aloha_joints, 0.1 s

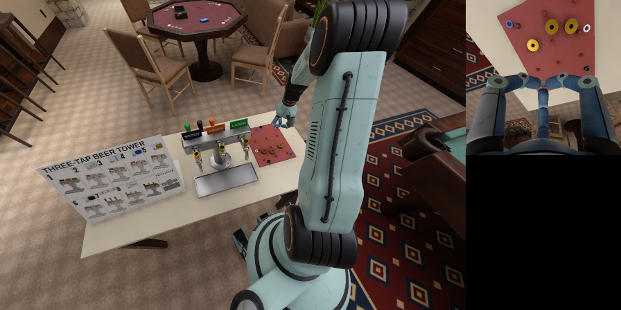R joints 36 31 100 7 42 -69, 394 -305 140, 0 -1 -100, 88 47 0, 10, tips 0 -13 132, 11 6 132, -12 7 132. Torso joints 267. Base. Camera 33 176 741, 46 -26 -85, -49 -87 0
[0.634, 0.546, 1.746, 0.118, 0.730, -1.207, 0.07, 0.000, -0.013, 0.132, 0.011, 0.006, 0.132, -0.012, 0.007, 0.132, 0.267, 0.000, 0.000, 0.000]

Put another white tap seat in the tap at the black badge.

[0.592, 0.416, 1.842, 0.117, 0.771, -1.197, 0.00, 0.000, -0.010, 0.130, 0.007, 0.004, 0.130, -0.008, 0.005, 0.130, 0.267, 0.000, 0.000, 0.000]
